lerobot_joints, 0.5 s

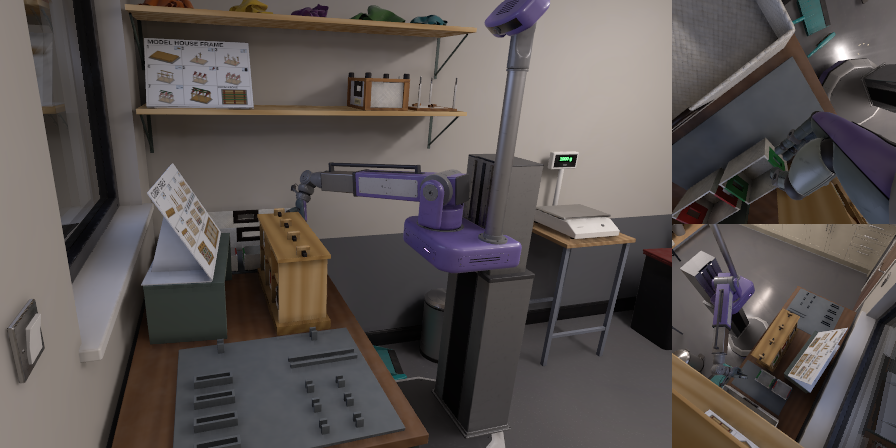R joints 57 83 155 28 -85 108, 518 -476 146, 84 31 -44, -47 4 -88, 18, tips 14 31 122, 23 64 123, 7 64 123, -9 32 78, -18 32 70. Torso joints 710. Base. Camera 815 1324 757, -27 -91 -31, -96 27 3
{"j1.pos": 56.6, "j2.pos": 83.2, "j3.pos": 155.5, "j4.pos": 28.4, "j5.pos": -84.6, "j6.pos": 108.0, "grip.pos": 19, "thumb_x.pos": 14.4, "thumb_y.pos": 31.2, "thumb_z.pos": 121.7, "index_x.pos": 23.3, "index_y.pos": 63.6, "index_z.pos": 123.0, "middle_x.pos": 6.5, "middle_y.pos": 63.9, "middle_z.pos": 123.1, "ring_x.pos": -8.9, "ring_y.pos": 31.6, "ring_z.pos": 78.3, "little_x.pos": -18.3, "little_y.pos": 32.1, "little_z.pos": 70.2, "t1.pos": 709.7, "forward.pos": 0.0, "left.pos": 0.0, "turn_left.pos": 0.0}

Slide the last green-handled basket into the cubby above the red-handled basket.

{"j1.pos": 52.4, "j2.pos": 84.5, "j3.pos": 157.0, "j4.pos": 20.2, "j5.pos": -86.0, "j6.pos": 114.8, "grip.pos": 19, "thumb_x.pos": 14.6, "thumb_y.pos": 31.2, "thumb_z.pos": 121.7, "index_x.pos": 23.3, "index_y.pos": 63.8, "index_z.pos": 122.7, "middle_x.pos": 6.5, "middle_y.pos": 63.9, "middle_z.pos": 123.0, "ring_x.pos": -8.9, "ring_y.pos": 31.5, "ring_z.pos": 77.6, "little_x.pos": -18.0, "little_y.pos": 32.3, "little_z.pos": 70.8, "t1.pos": 709.7, "forward.pos": 0.0, "left.pos": 0.0, "turn_left.pos": 0.0}
